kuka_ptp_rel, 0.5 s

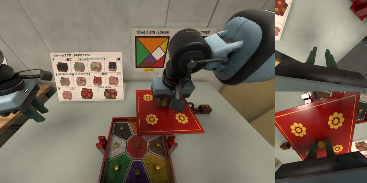R joints 147 32 -99 116 -78 84 81, 451 -101 181, 16 0 -99, -4 100 0, 25. L joints 147 72 -99 122 -76 99 -18, 412 346 170, 0 0 -100, -92 -38 0, 29. Torso joints 343. Base. Head 0 41. Camera 219 0 451, 75 0 -66, 0 -100 0

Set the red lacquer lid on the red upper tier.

R: PTP_REL {A1 3.47, A2 -13.71, A3 3.69, A4 6.39, A5 3.66, A6 -2.96, A7 21.19}
R: GRIP(0.0)
L: PTP_REL {A1 -0.49, A2 2.63, A3 -0.58, A4 -2.13, A5 -1.82, A6 0.43, A7 -4.78}
SET_torso({t1 -0.9})
